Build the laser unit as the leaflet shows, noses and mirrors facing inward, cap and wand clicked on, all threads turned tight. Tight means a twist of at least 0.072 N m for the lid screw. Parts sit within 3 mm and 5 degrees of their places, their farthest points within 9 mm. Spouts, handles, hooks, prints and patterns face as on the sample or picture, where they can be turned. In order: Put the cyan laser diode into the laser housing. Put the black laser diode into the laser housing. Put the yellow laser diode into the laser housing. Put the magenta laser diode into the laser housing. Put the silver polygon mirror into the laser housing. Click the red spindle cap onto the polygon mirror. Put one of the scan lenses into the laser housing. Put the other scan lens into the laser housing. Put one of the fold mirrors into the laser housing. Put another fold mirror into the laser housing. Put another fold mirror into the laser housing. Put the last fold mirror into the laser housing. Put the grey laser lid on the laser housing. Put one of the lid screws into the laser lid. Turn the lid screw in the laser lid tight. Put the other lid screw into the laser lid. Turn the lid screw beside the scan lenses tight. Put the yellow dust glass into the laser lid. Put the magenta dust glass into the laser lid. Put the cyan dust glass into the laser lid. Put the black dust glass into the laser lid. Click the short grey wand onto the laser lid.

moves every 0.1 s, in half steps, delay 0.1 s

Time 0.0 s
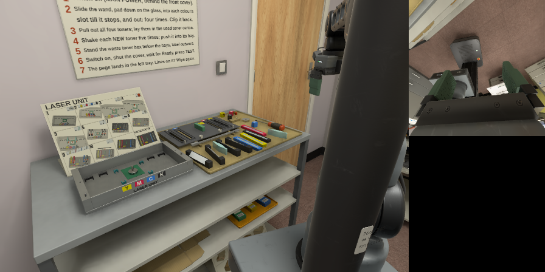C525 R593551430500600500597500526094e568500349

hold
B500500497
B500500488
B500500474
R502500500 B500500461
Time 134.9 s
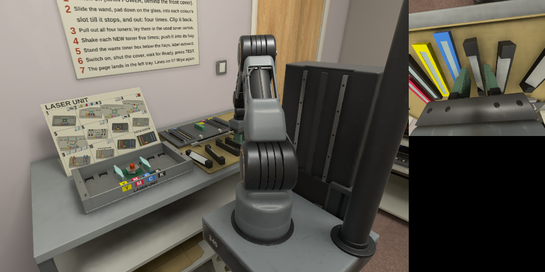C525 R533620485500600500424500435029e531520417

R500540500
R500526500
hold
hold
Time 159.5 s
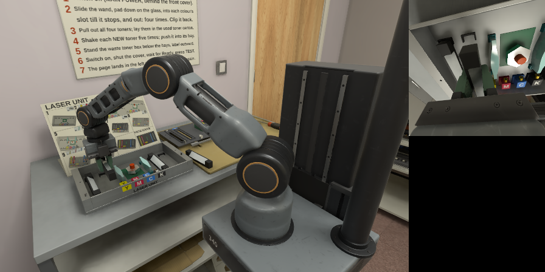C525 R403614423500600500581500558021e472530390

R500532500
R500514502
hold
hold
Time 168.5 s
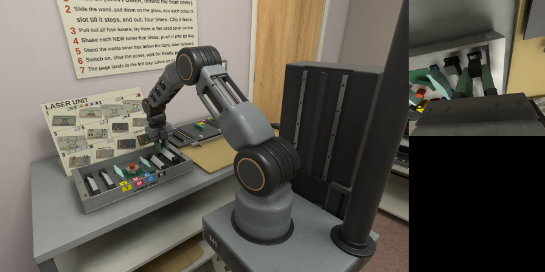C525 R447616465505600503581494558021e492524408

hold
R500504500
R500510500
R500516500
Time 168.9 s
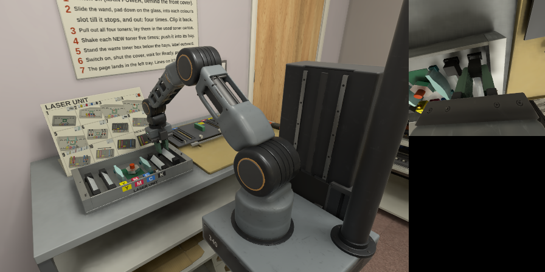C525 R447617466505600503581494559021e492525408

R502518500
R500516500
R500510500
R500504500
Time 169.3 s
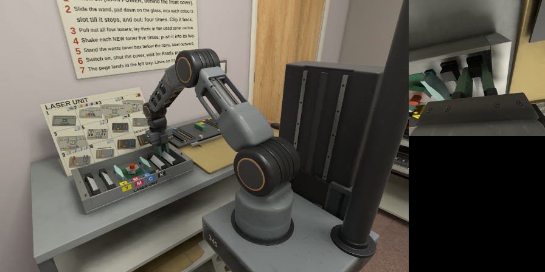C525 R447621466505600503581494559021e491526409

hold
hold
R500502500500500500510
R500502498500500500503
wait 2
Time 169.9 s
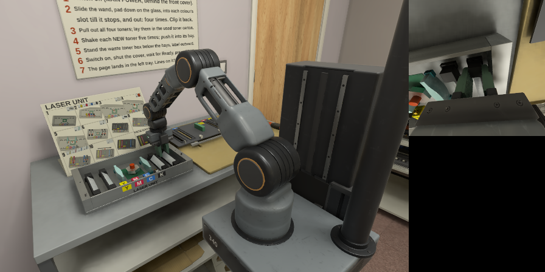C525 R447621465504600503581495558027e491526409

hold
hold
hold
hold
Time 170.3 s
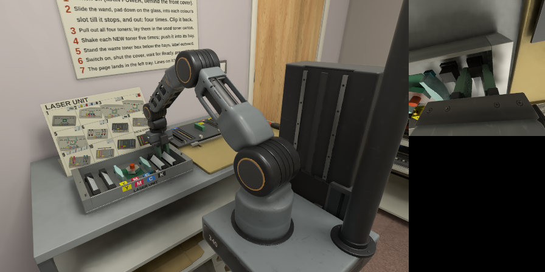C525 R447621465505600503581494558024e491526409

hold
R500484500
R500466502500500500506
R502444506502506502500
R506436512504514502500
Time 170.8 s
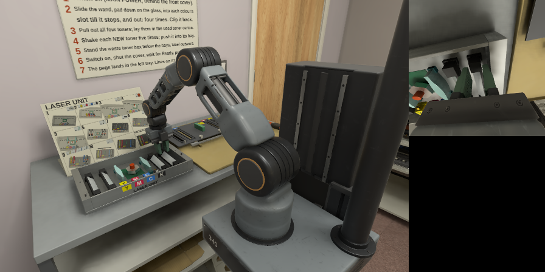C525 R448614466504600504582494557024e493523407

R512448524504530504500
R519470538506544508500
R523488548508554510500
R523496550508560512500
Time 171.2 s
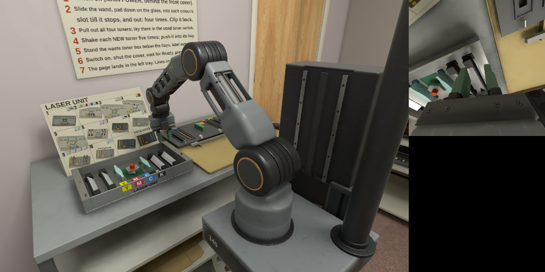C525 R451607473501600508595497530030e496521408

R525498550508562514500
R525500552508562514500
R525498554506564516500
R525500552504562516500
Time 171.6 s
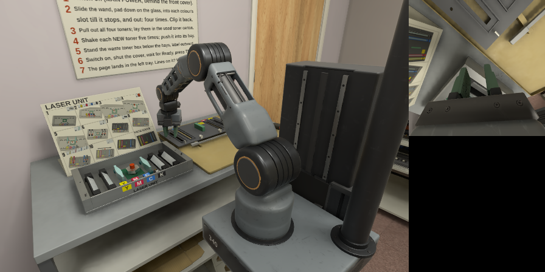C525 R457606485495599514598508482030e500523412

R525498550504560516500
R525498552504562518500
R525498552504560520500
R525500550502560520500
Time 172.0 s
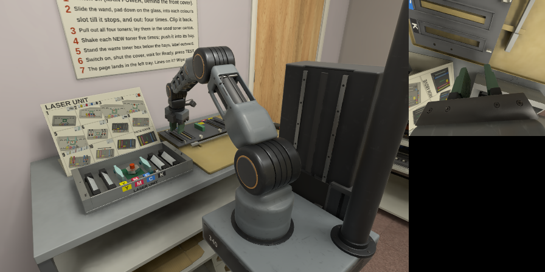C525 R462606496489597520578521441030e503526416

R525498552500560520500
R525498552500560520500
R525498552500560522500
R527498550498558524500
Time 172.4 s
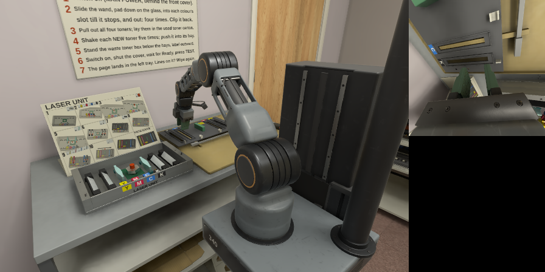C525 R468606508484595526539530413030e506530421

R525498550498558526500
R525498552498560526500
R525498552496558526500
R525498552494558526500
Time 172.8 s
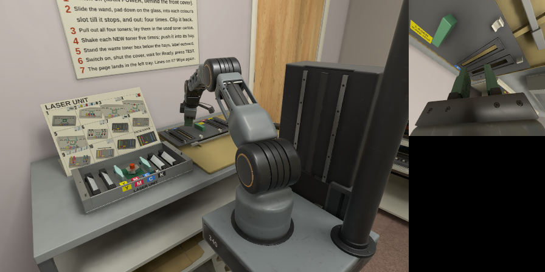C525 R473605519478592532492531405030e509535426

R527500552494558528500
R525498552494556530500
R527498552492556530500
R525500552492556530500
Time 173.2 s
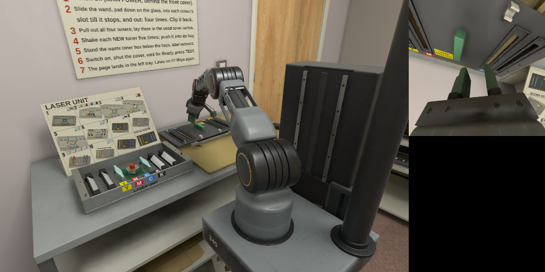C525 R479605530473589537447518417030e512543431

R523506548492550528500
R521514542492544526500
R514526530494532518500
R506532516498518510500
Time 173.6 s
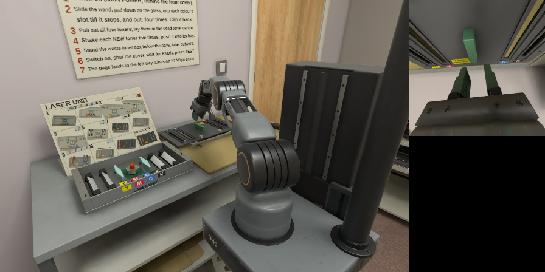C525 R483608539470586541421501439030e515555436

R502526506500508506500
R502512502
R502504500
hold
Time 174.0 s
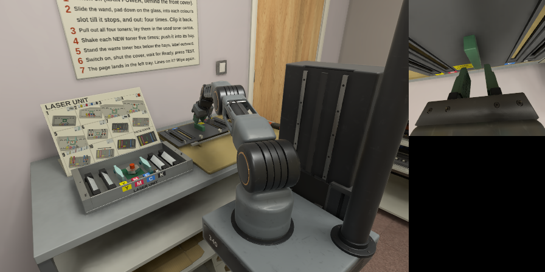C525 R483612540469585542419499442030e515557437

R500500500
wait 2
R500506500
R500514500
R500528500
R500536500
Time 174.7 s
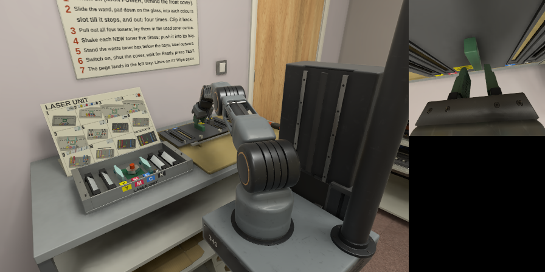C525 R483614540469585542419499442030e515558437

R500532498
R500520500
R500508500
hold
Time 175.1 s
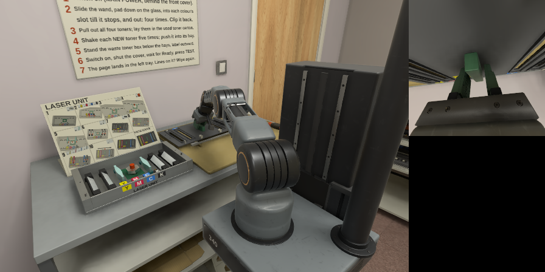C525 R483620540469585542419499441030e515560438

R500500500500500500470
hold
hold
hold
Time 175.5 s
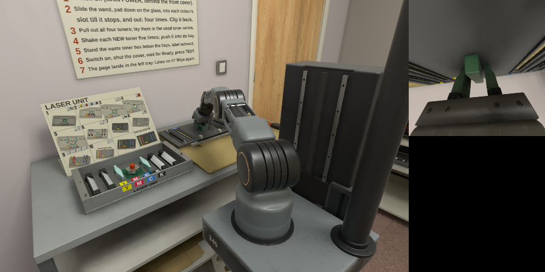C525 R483620540469585542419499441028e515561438

hold
hold
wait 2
R500490500
R500476498
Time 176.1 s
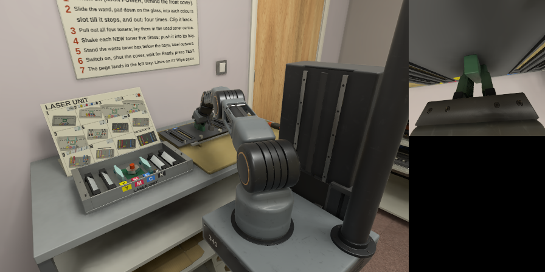C525 R483620540469585542419499442018e515560438

R500446498
R502426496500498500500
R506426486500490498500
R514442476500482498500
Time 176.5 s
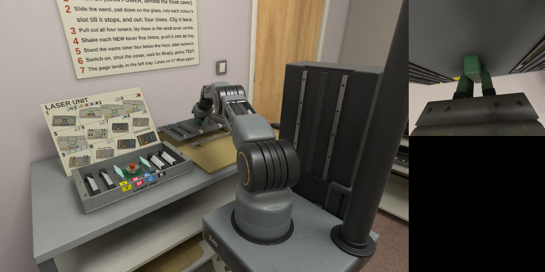C525 R484609539469585541420499440018e516553436

R519466462500474500500
R523486452498466500500
R525496448498464500500
R525498448500464500500
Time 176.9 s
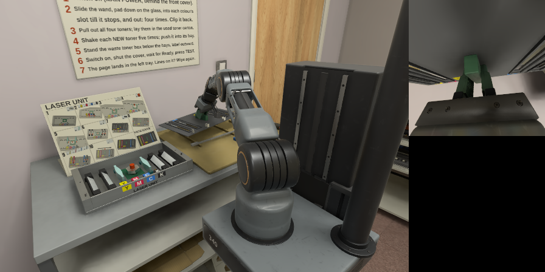C525 R488603531461586533435500424018e520541432

R523498446500464500500
R519498448500462500500
R515498448498462500500
R513498448498464500500
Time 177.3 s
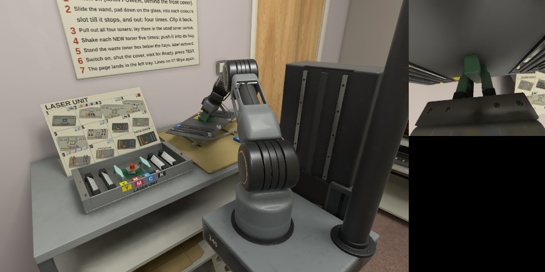C525 R492603519453586521459500409018e524534428

R511498448500464500500
R507498448500464500500
R505498450500462500500
R503498450500462498500
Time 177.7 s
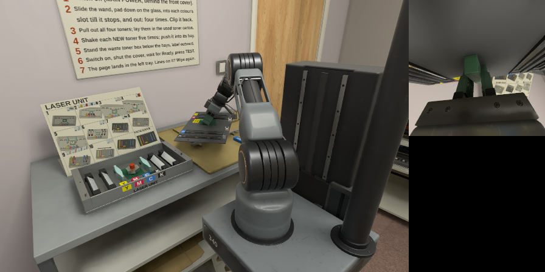C525 R494603508449586507486500401018e526529425

R501498450498464498500
R497496450498464500500
R495498450500464502500
R493498452500464500500
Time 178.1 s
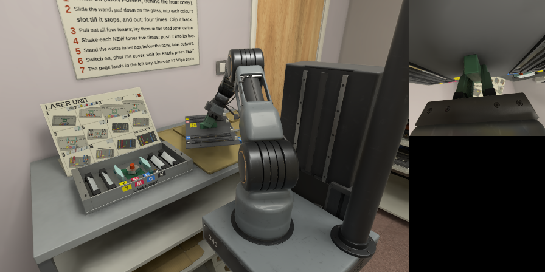C525 R494603497449586492515500401018e525526423

R491498452500462500500
R487498452500464500500
R485498452500464500500
R483496452500464500500
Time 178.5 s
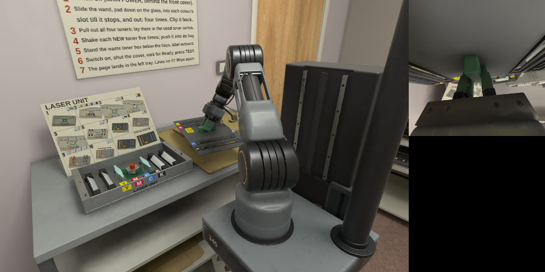C525 R492603487453586479542501409018e523524421

R481498454498464500500
R477496454498462500500
R475498454500464500500
R471498454500464500500
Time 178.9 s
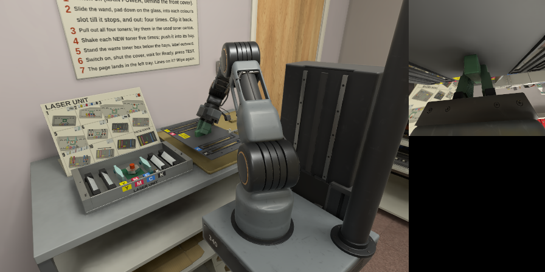C525 R487603476461586466566500425018e519522418

R469498456500464500500
R467496456500462500500
R465496457500462500500
R461498459500464500500
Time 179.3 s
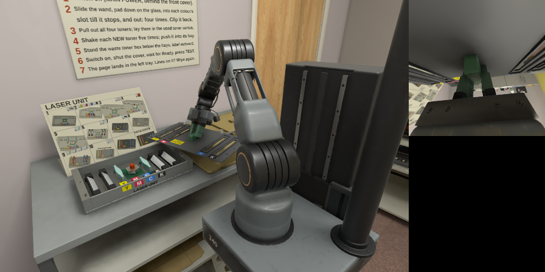C525 R480603466473586457585500447018e514521416

R459498461500466500500
R457498459500464500500
R455498459500464500500
R451496461500464500500
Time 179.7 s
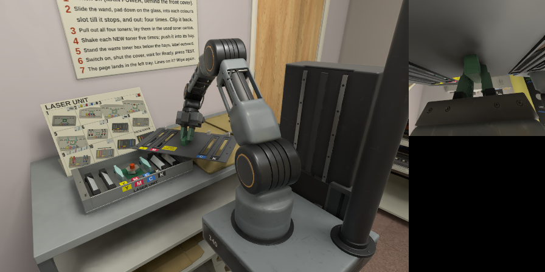C525 R471603457486586451596500473018e507520413

R447496463500464500500
R445498463500464500500
R441498461500464500500
R439498461500464500500
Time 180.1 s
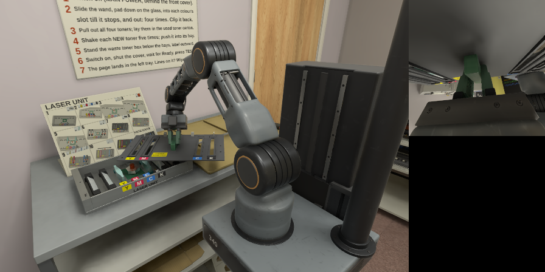C525 R460603449501586449600500501018e498522410

R439498463500464500500
R435498463498464502500
R431498465500464502500
R427498465500464500500
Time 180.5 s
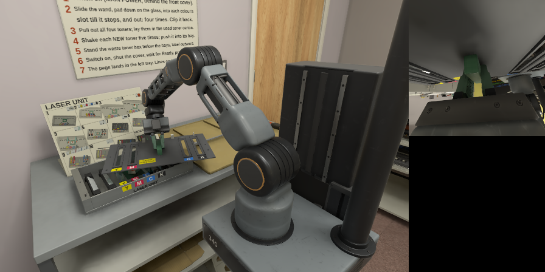C525 R446603440515586451596500529018e488526407

R425498467500464500500
R429502467500466500500
R446506473500474500500
R462508483498482500500
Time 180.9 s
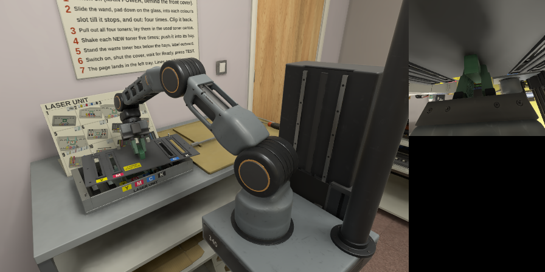C525 R430604433528586457584499554018e478534404

R480506492
R492504498
R500500500
R502498500500498500500
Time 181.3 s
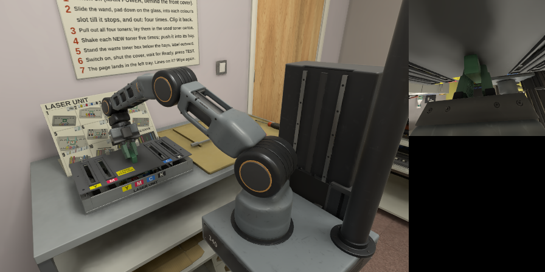C525 R426605431530586458581500558018e476537404

hold
hold
R500502502
R500508502
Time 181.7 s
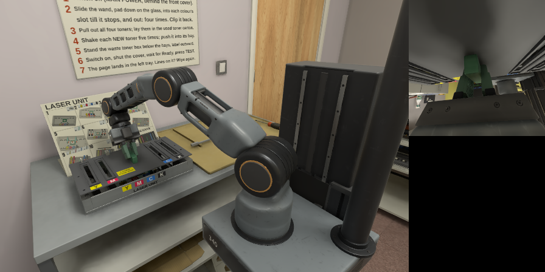C525 R427606431530586458581500559018e476537404

R500514500
R500516500
R500514500
R500510500
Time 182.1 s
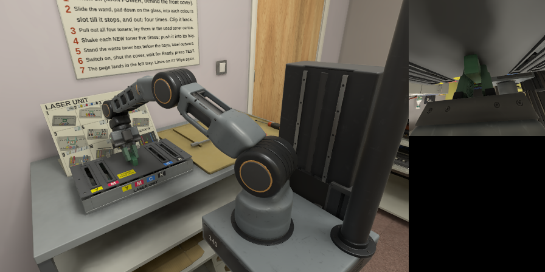C525 R427609431531586458581500559018e475538404

R500504500
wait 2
R502500500500500500510
R502500500500500500508
hold
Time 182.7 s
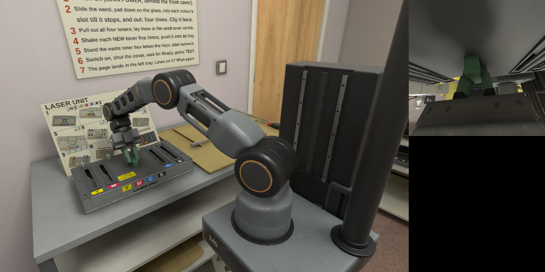C525 R427610431530586458581500559018e475539404

hold
hold
hold
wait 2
R500482500
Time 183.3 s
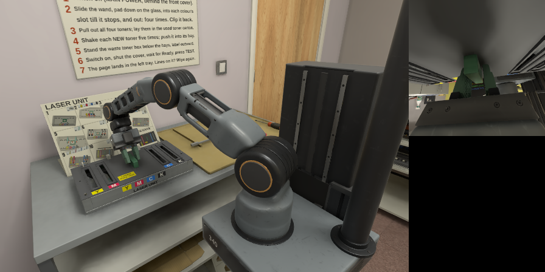C525 R427610431530586458581500559026e475538404

R502462496500498502500
R514452478498490506500
R527450454496480512500
R537466427496466520500
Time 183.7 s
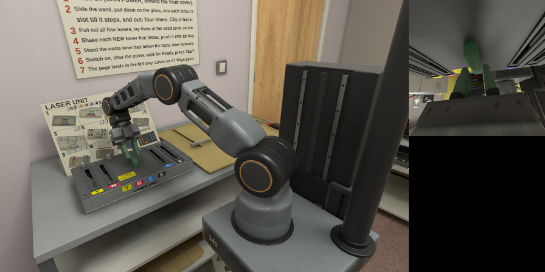C525 R429602428530586459578503563026e479529400

R543484409494456524500
R538492399492450526500
R528492394492446528500
R512494394494444528500
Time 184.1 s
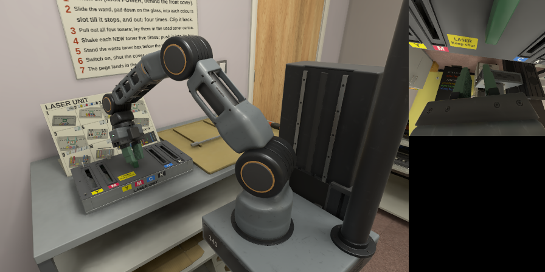C525 R437599408526590465551519584026e489513386

R498494390494442528500
R482496392494442526500
R470496400496446524500
R469498426498458518500
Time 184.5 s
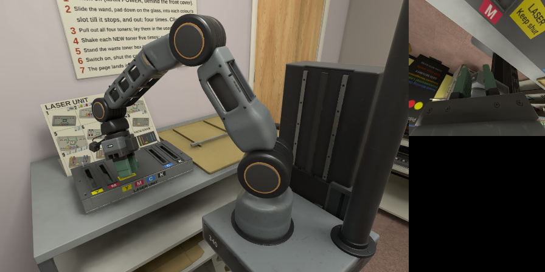C525 R436598385521594472506528596026e494507374

R477498454498472510500
R486498478498486506500
R496500492
hold
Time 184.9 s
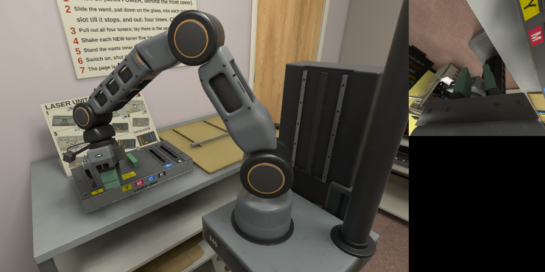C525 R432597376518595475486528595026e493507371

hold
hold
hold
B498500498
B491500493
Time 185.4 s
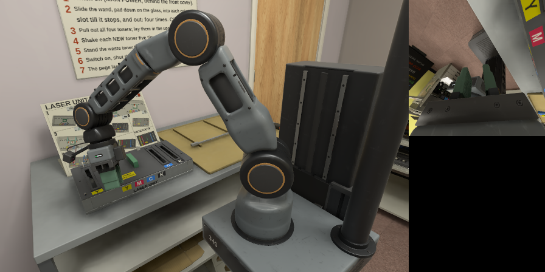C525 R432597376518595474487528595026e494507372

B482500485
R502498502 B473501477
B464501469
B455502463
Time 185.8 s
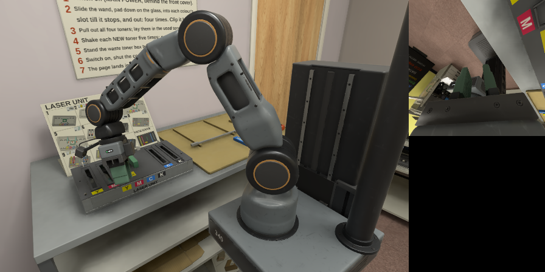C525 R440597387517595474492528596026e503507381

R502500502 B448502458
B442502454
B438503451
B434503446
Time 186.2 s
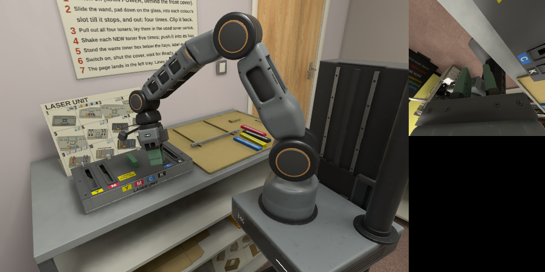C525 R463598412513595472504528596026e526507398

R502498502 B432504444
B432504445
B431504445
B434503449
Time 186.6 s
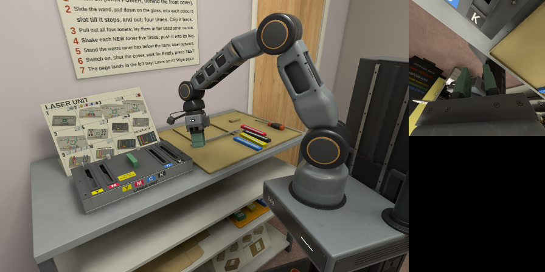C525 R498597440508595470521528594026e557507415

B437503451
B442503453
B448502458
B453502463
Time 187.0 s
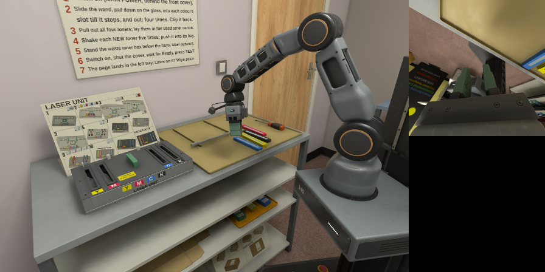C525 R532597459503595469535528589026e586507426

B461502469
R498502498 B470501476
B479501485
R496500498 B489501492
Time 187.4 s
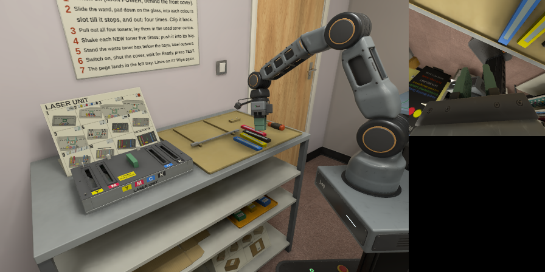C525 R554597467501595468542528586026e602507429

hold
hold
hold
hold
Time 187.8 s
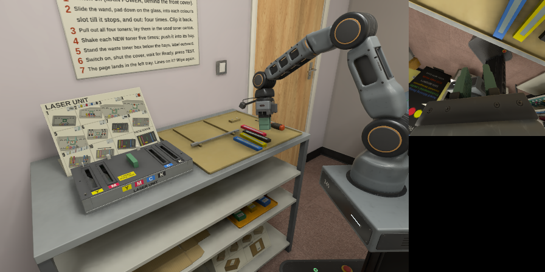C525 R555597468501595469543528586026e603507429

B500500500
B501500496
B504500487
B508500475
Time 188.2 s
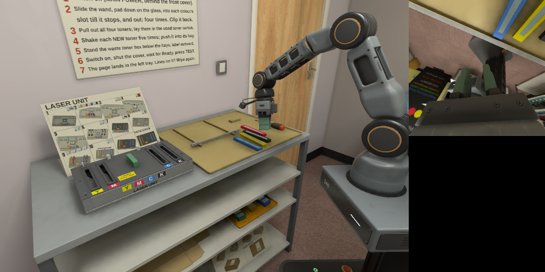C525 R555597468500595469543528586026e603507430

B512500463
R500500502 B515499453
B517499444
B520499437
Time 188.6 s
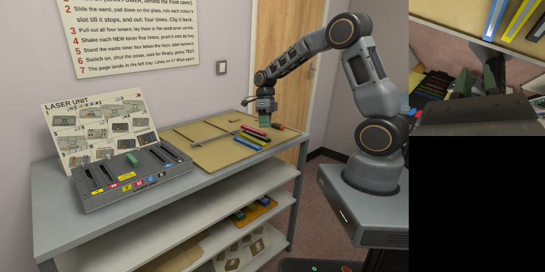C525 R558597478497595469553528580026e601507435

B522498432
R500500500 B524498425
B525498421
B526498419
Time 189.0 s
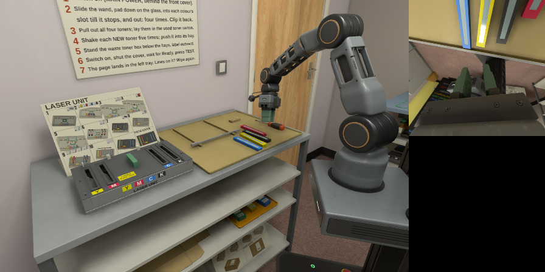C525 R566597495490595470568528568026e599507444

B527498417
B527497418
B526497419
R502500500 B525497423
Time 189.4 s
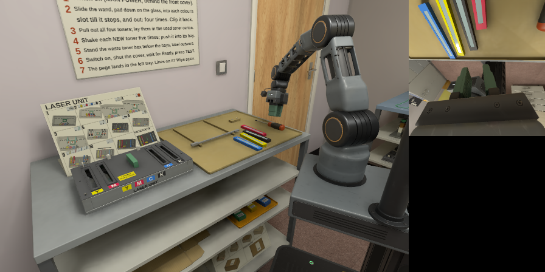C525 R580597512483595473582528549026e599507455

B523498430
R500500500 B522498435
B520498441
B517498449
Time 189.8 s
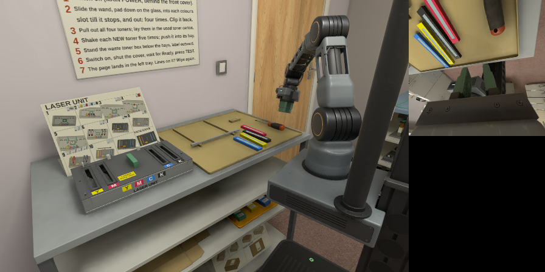C525 R595597524478595477591528530026e602507464

B514499460
B511499469
R498500500 B508499478
B504499487
